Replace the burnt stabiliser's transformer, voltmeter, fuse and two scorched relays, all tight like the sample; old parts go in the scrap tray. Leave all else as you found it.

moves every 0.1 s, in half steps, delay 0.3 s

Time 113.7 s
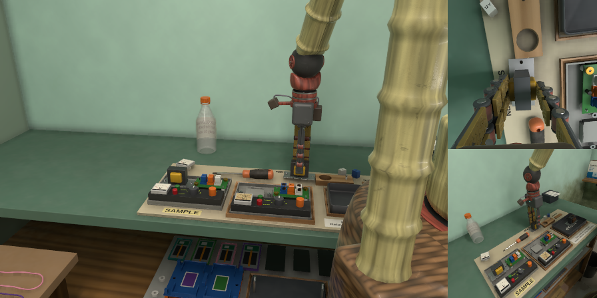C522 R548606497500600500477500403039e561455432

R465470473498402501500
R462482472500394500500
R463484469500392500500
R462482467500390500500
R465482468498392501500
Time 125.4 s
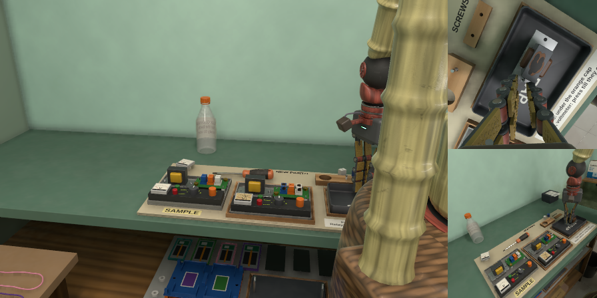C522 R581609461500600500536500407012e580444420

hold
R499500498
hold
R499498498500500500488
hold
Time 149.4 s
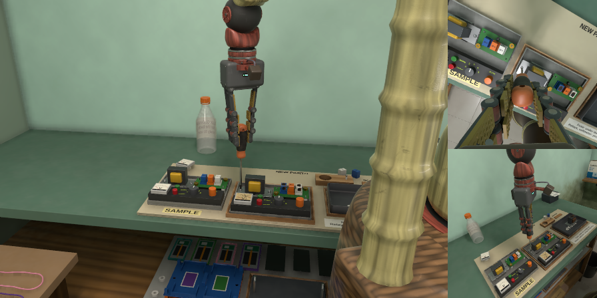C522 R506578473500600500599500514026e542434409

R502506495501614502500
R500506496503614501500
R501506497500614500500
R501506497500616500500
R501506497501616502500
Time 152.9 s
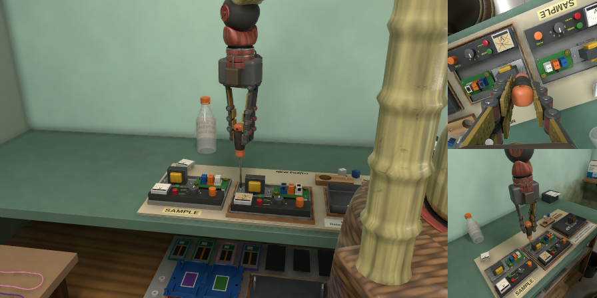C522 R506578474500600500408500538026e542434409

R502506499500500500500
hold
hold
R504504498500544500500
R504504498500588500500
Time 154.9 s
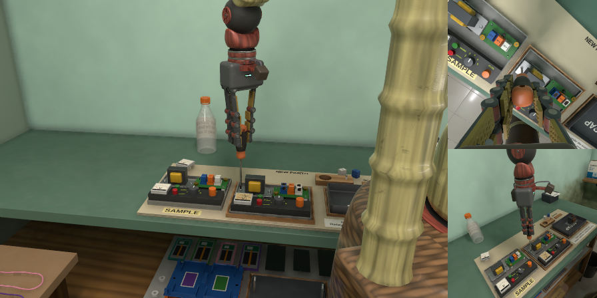C522 R506579473500600500594500533026e543434409

R502504495503616501500
R500504496501616502500
R501504497500616500500
R501504497500616500500
R501504497501614502500
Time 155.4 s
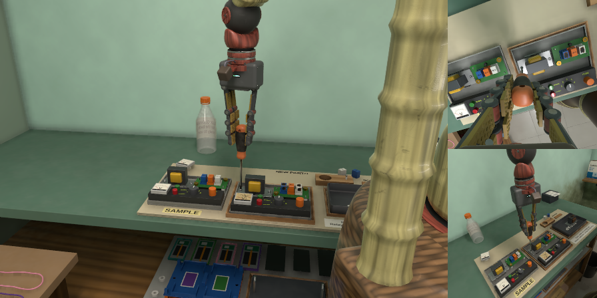C522 R506579473500600500585500448026e542434409

R501504497503614501500
R501502497501608502500
R501494497500572500500
R504486498500526500500
R503484496500464500500
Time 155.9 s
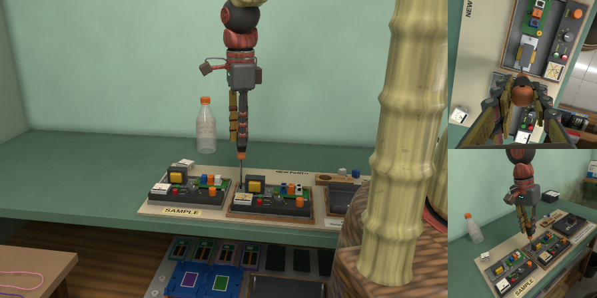C522 R506579473500600500496500400026e542435409

R505488496501418502500
R505494496500392500500
R505496497500388500500
R504496498498386501500
R504498498498386501500
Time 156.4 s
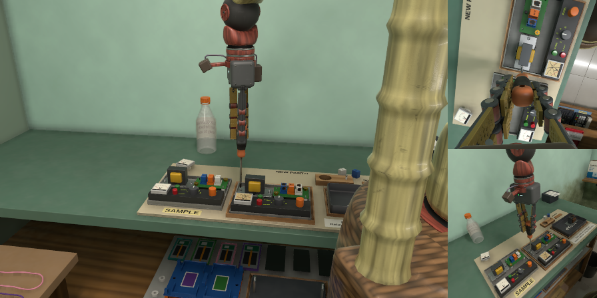C522 R506577472500600500519501402026e543433408

R504496500500386500500
R506496499500388500500
R505496497500388500500
R504498498500386500500
R503498501500386500500
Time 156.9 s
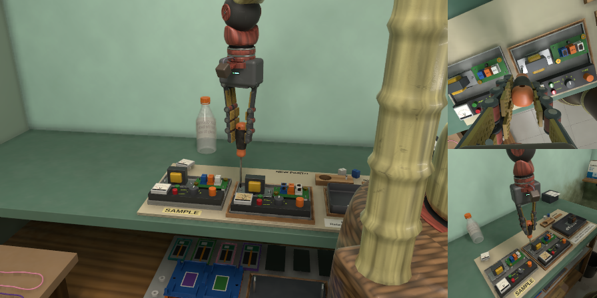C522 R506577473500600500596500471026e543433408

R503496501500386500500
R504496500500386500500
R504496500500386500500
R503498501500388500500
R500496500500388500500
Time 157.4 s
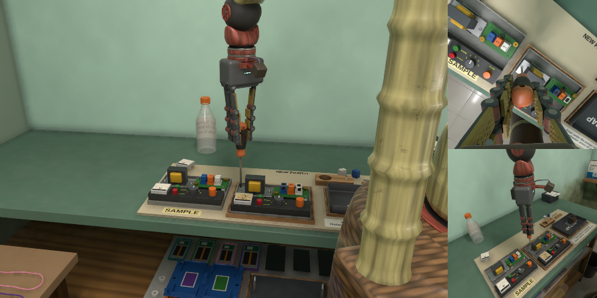C522 R506577473500600500577500564026e543433408

R502496499500386500500
R502496499500386500500
R502498499500386500500
R500498500500386500500
R500496500500386500500
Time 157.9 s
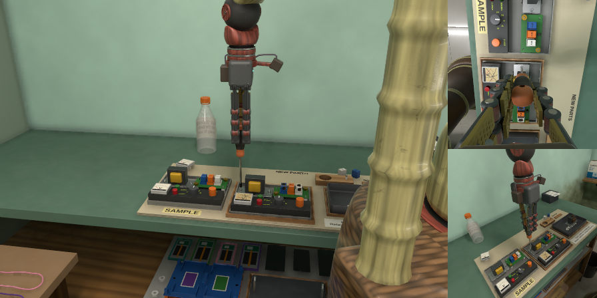C522 R506577473500600500490500600026e543434408

R501496497498388501500
R501496497498388501500
R501498497500394500500
R501504497501430502500
R503512496500470500500
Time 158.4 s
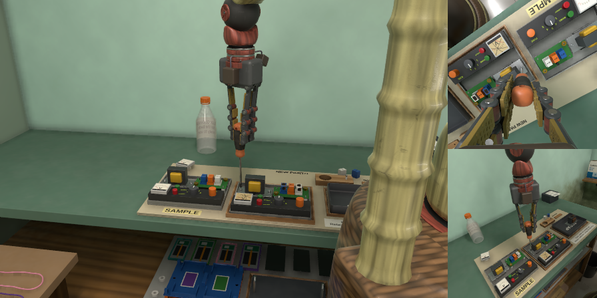C522 R506577473500600500412500547026e543434408

R504510498
hold
hold
R504504498501544502500
R504504498501588502500
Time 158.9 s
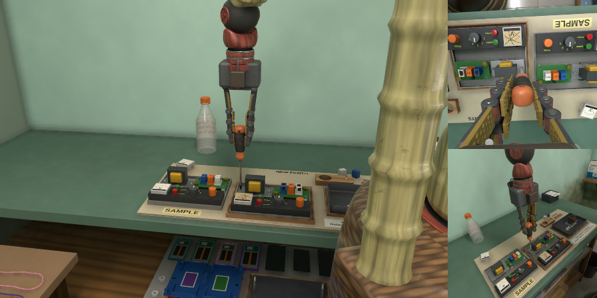C522 R506579473500600500402500518026e542435409

R505504497502612499500
R504504498502614499500
R505504497500616500500
R505504497501616502500
R506504495503616501500
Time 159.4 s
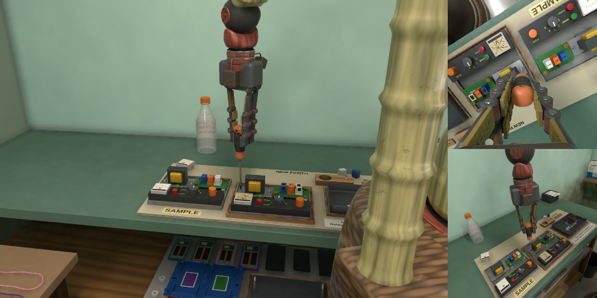C522 R506579474500600500426500567026e542435409

R505504496502616499500
R505504496500616500500
R505504496500616500500
R505504496501616502500
R504504494503616501500
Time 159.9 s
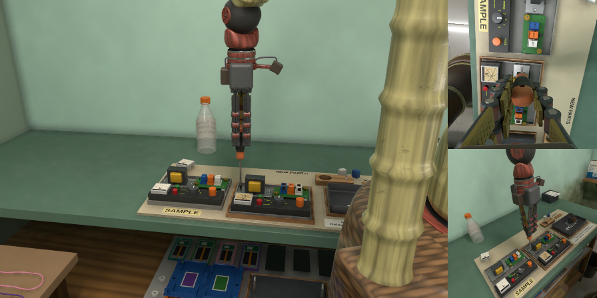C522 R506579473500600500525500597026e542435409

R504504494500616500500
R502504495500616500500
R503504496500616500500
R502504495500616500500
R502504495501616502500
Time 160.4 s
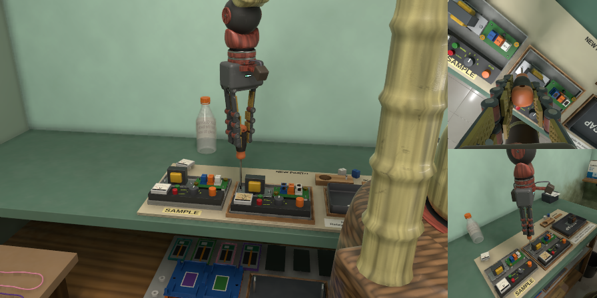C522 R506579473500600500591500542026e542435409

R502504495503616501500
R500504496501616502500
R501504497500616500500
R501504497500616500500
R501504497501614502500
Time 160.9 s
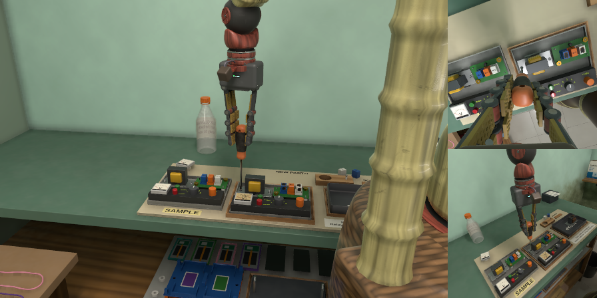C522 R506579472500600500580500440026e542435409

R501504497501614502500
R501502497501608502500
R501494497500574500500
R501486497500526500500
R503484496500464500500
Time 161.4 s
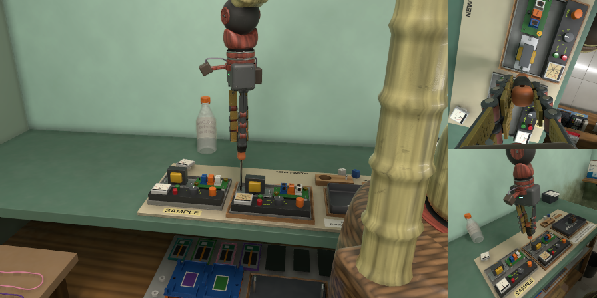C522 R506579473500600500496500400026e542435409

R505488496501416502500
R506494495500392500500
R505496497500388500500
R504496500498388501500
R504498500498386501500
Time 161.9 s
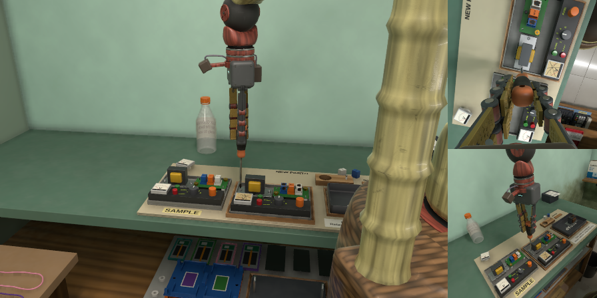C522 R506577472500600500529500404026e543433407

R504496500500386500500
R504496498500386500500
R504496498500388500500
R504498498500388500500
R504498500500386500500
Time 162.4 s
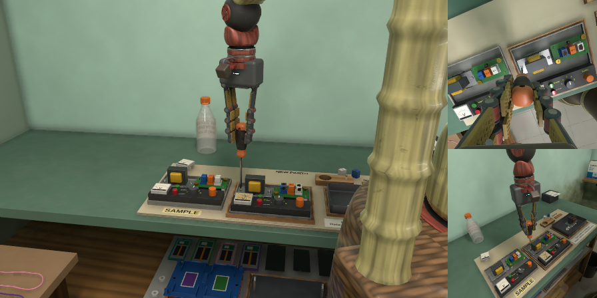C522 R506577473500600500596500471026e543433408

R504496500500386500500
R504496500500386500500
R503496501500386500500
R503496501500386500500
R501496502500388500500
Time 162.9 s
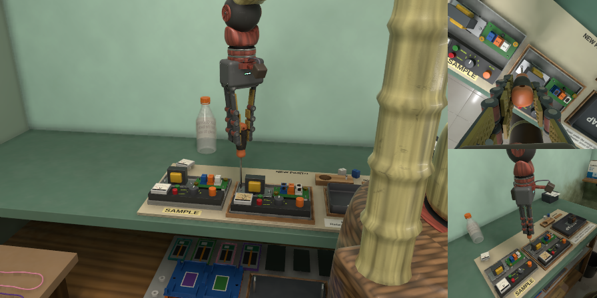C522 R506577473500600500577500563026e543434408

R502498499500388500500
R502498499500386500500
R502496499500386500500
R500496500500386500500
R499496498500386500500
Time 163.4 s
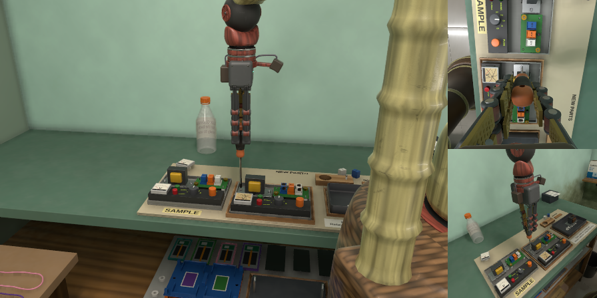C522 R506578473500600500500500600026e543434408

R501498497498386501500
R501496497498388501500
R501498497500394500500
R501504497500430500500
R503512496500470500500
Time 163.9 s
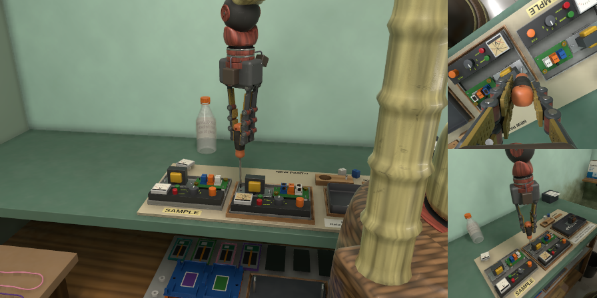C522 R506578473500600500412500547026e543434409

R504510498
hold
hold
R504504498500544500500
R504504498500588500500
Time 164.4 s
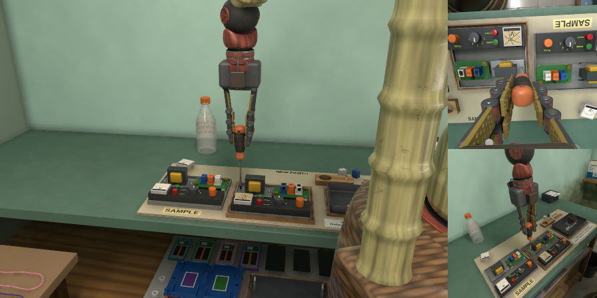C522 R506579473500600500402500517026e542435409

R505504497503614501500
R505504497503616501500
R505504497503616501500
R505504497500616500500
R505504497500616500500
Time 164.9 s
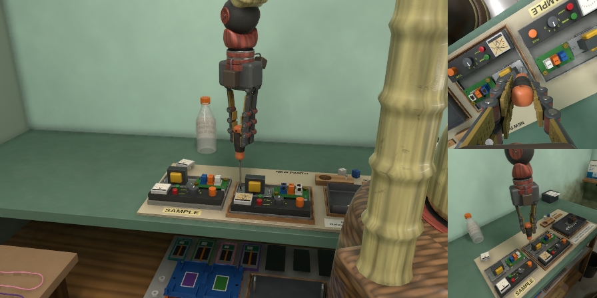C522 R506579473500600500433500575026e542435409

R505504496500616500500
R505504496503614501500
R504504494503614501500
R504504494503616501500
R505504496500616500500
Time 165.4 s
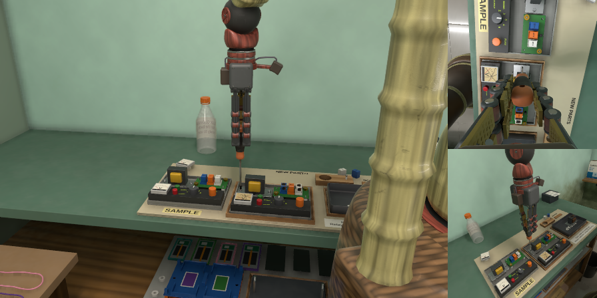C522 R506579473500600500525500597026e542435409

R503504496500616500500
R503504496500616500500
R502504495501616502500
R504504494503616501500
R502504495503616501500
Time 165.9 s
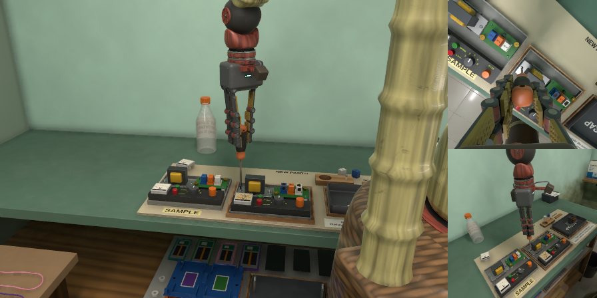C522 R506579473500600500594500533026e542435409

R500504496500616500500
R501504497500616500500
R501504497501616502500
R503504496501616502500
R501504497501616502500
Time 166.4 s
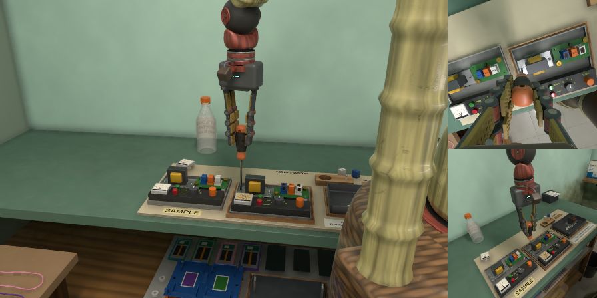C522 R506579473500600500585500448026e542435409

R501504497501616502500
R501502497500608500500
R501494497501572502500
R503486496501524502500
R503484496501464502500
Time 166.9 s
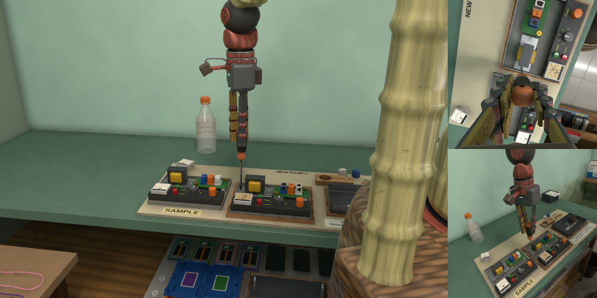C522 R506579473500600500496500400026e542435409

R503488496500418500500
R505494496500392500500
R504496498500386500500
R504496500500386500500
R506498499500388500500
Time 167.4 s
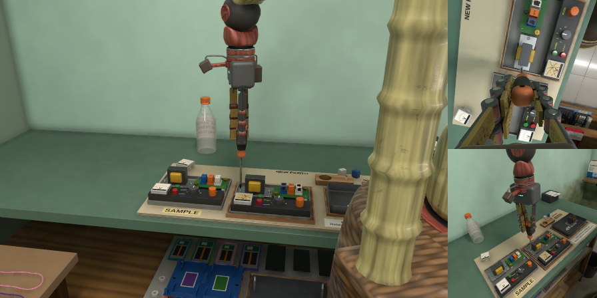C522 R506578472500600500529500404026e543434408

R505498497500388500500
R505496497500386500500
R504496498500386500500
R504496500500386500500
R504498500500388500500
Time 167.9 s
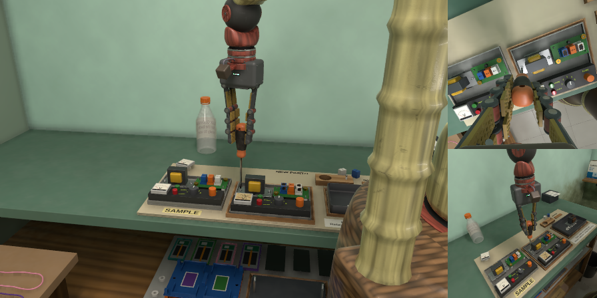C522 R506578472500600500592500462026e543434408

R503496501500388500500
R503496501500386500500
R503496501500386500500
R503498501500386500500
R502496499500386500500
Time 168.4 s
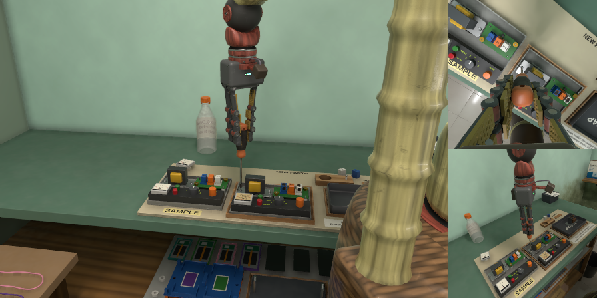C522 R506578473500600500577500563026e543434408

R502496499500386500500
R502496499500388500500
R500498500500388500500
R500496500500386500500
R501496497500386500500
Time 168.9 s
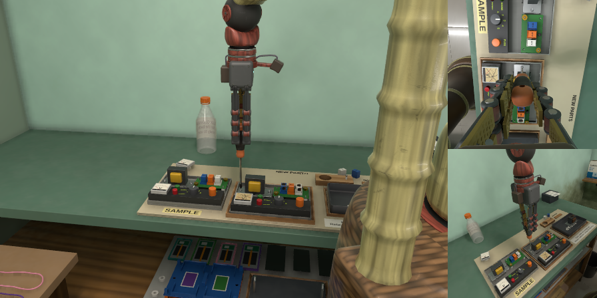C522 R506578473500600500490500600026e543434408

R501496497500386500500
R501498497500386500500
R501498497500394500500
R501506497500430500500
R503512496
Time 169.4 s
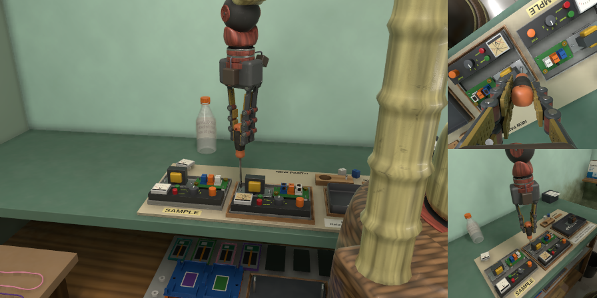C522 R506578473500600500417500556026e543434408

R504510498
hold
R504504498501500502500
hold
hold
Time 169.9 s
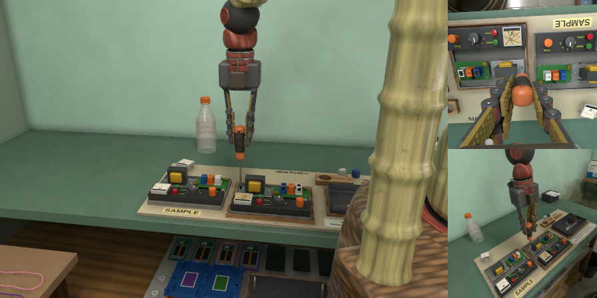C522 R506579473500600500402500518026e542435409

hold
R504504498500544500500
R504504498500588500500
R505504497503614501500
R505504497503616501500
R505504497503616501500
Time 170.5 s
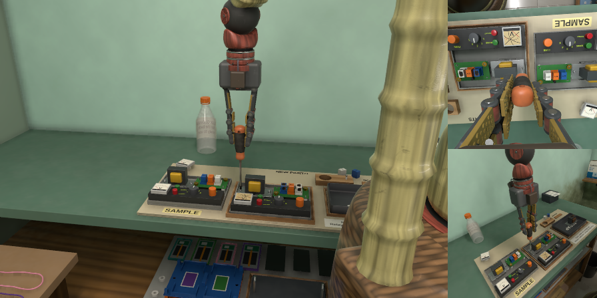C522 R506579474500600500406500534026e542435409

R505504497500616500500
R505504497500616500500
R505504496501616502500
R505504496503616501500
R504504494503616501500
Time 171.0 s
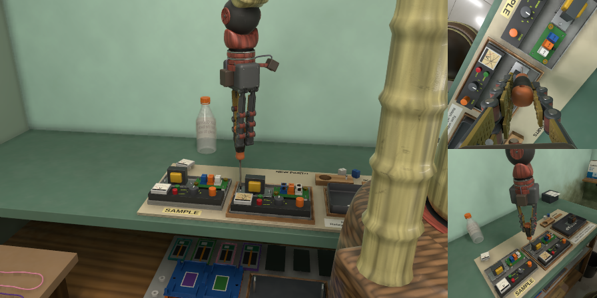C522 R506579474500600500467500594026e542435409

R504504494500616500500
R505504496500616500500
R505504496501616502500
R504504494501616502500
R502504495502616499500
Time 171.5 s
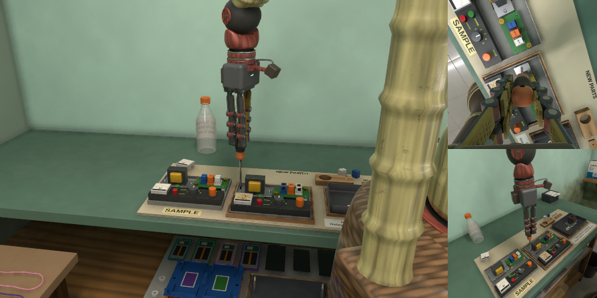C522 R506579473500600500560500580026e542435409

R500504496500616500500
R500504496500616500500
R503504496501616502500
R503504496501616502500
R503504496501612502500
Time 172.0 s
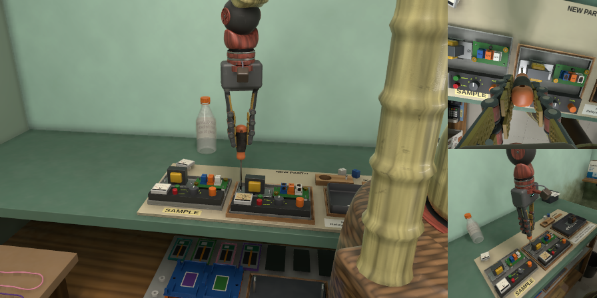C522 R506579473500600500600500495026e542435409

R501504497501590502500
R501504497500562500500
R501504497500546500500
R504496498501484502500
R505496497501470502500
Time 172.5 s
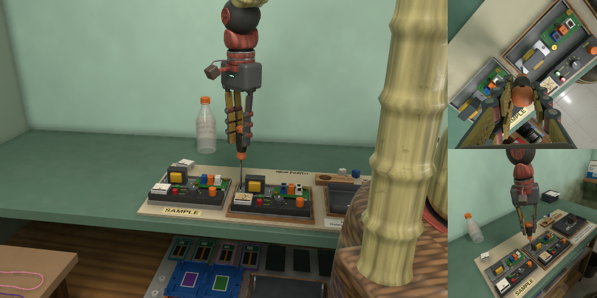C522 R506579473500600500558500418026e542435409

hold
hold
hold
R501484497
R502468499502496499500
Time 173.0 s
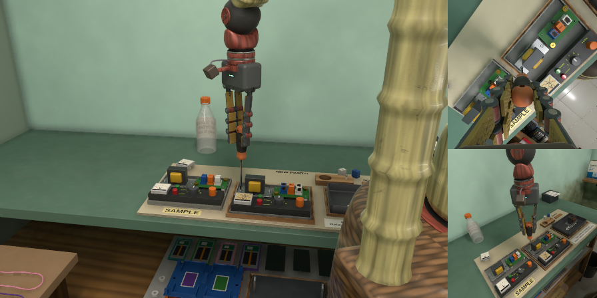C522 R506579473500600500557500418026e543435409

R504444498502484499500
R509434496500466500500
R513444496498436501500
R518464496497410499500
R519480498499396498500
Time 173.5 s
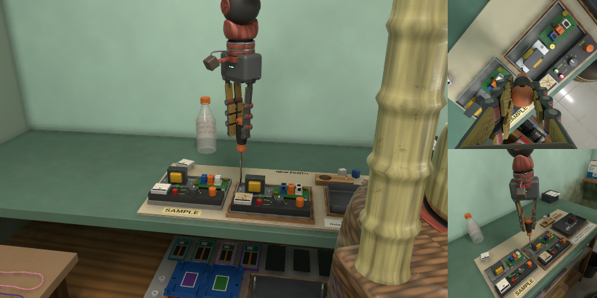C522 R506572473500600501562501422026e544432406

R519484498500392500500
R520488495500392500500
R520488495500392500500
R520488495499392498500
R520488495499392498500
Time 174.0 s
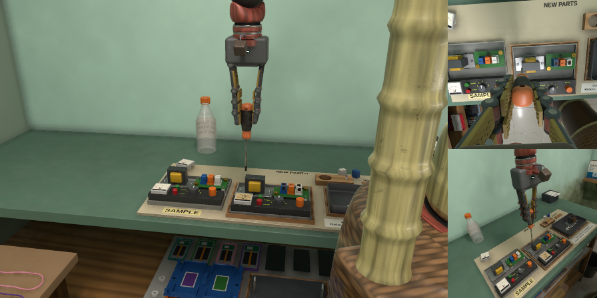C522 R510565472500600500600500500026e548427402

R520490495497392499500
R521488497498392501500
R521488497500390500500
R518488496500390500500
R519488493500390500500
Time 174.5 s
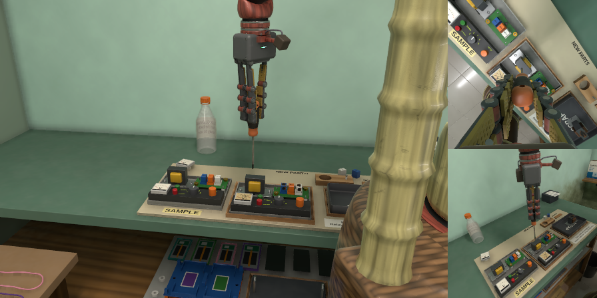C522 R515563471500600500559500580026e550425400

R520488495500392500500
R521488497500392500500
R521490497500392500500
R518490496498390501500
R518494496500392500500
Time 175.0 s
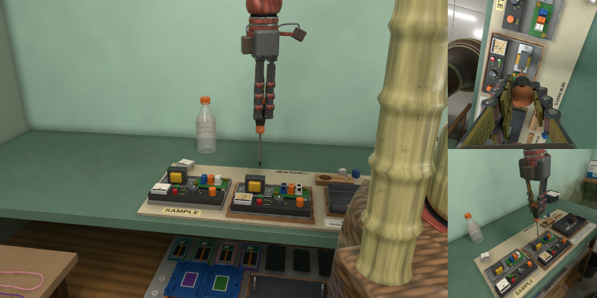C522 R518561471500600501479499598026e552423399

R518506496500394500500
R518520496500400500500
R515534495500430500500
R510536497500464500500
R505526496500488500500
